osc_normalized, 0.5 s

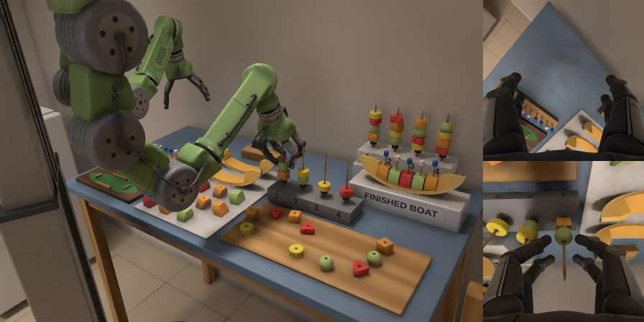R 490 -26 116, 34 20 -92, -50 87 0, 35, tips 19 -26 146, 18 26 146, -18 23 146, -18 -23 146. L 362 479 175, 15 14 -98, 94 -31 10, 126, tips 18 74 147, 18 -74 147, -18 -74 147, -18 74 147. Base. Camera 37 -910 583, 31 85 -43, 92 -38 -8

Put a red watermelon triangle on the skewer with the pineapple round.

[-0.122, -0.107, 0.282, 0.000, 0.001, -0.107, 0.36, 0.000, -0.020, 0.000, 0.000, 0.018, 0.000, 0.000, 0.030, -0.001, 0.000, -0.031, 0.005, 0.000, 0.000, 0.000, 0.000, 0.000, 0.000, -1.00, 0.000, 0.000, 0.000, 0.000, 0.000, 0.000, 0.000, 0.000, 0.000, 0.000, 0.000, 0.000, 0.000, 0.000, 0.000]
